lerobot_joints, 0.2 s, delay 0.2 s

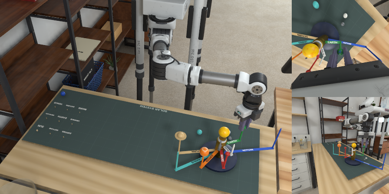R joints -9 99 -88 80 -82 93 -138, 621 451 179, 1 0 -100, -74 67 0, 19. Torso joints 636. Base. Camera 1542 305 1086, -72 -21 -66, -29 96 0
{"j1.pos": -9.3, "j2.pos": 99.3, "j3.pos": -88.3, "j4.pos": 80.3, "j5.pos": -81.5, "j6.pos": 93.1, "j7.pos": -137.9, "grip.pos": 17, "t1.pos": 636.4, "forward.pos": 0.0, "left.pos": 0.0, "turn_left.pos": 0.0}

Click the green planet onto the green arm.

{"j1.pos": -9.3, "j2.pos": 97.9, "j3.pos": -89.5, "j4.pos": 80.5, "j5.pos": -82.4, "j6.pos": 91.9, "j7.pos": -137.8, "grip.pos": 0, "t1.pos": 635.6, "forward.pos": 0.0, "left.pos": 0.1, "turn_left.pos": 0.0}
